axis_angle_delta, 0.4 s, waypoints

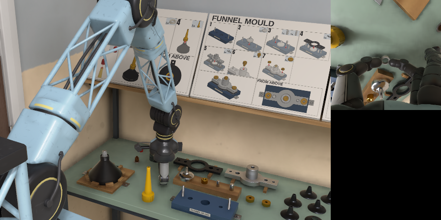R 750 52 840, 14 10 -99, 82 54 17, 17, tips 0 -22 158, 30 108 170, 0 18 160, -30 108 169. Camera -384 -530 1607, 83 42 -37, 46 -88 3

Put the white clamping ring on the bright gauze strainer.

position: -2.2 5.1 4.2; rotation: -0.04 0.00 1.00 12.5; gripper: 0.2; thumb: 0.0 0.5 -0.2; index: 0.0 -1.0 0.6; middle: 0.0 -0.8 -0.4; ring: 0.0 -1.0 0.5
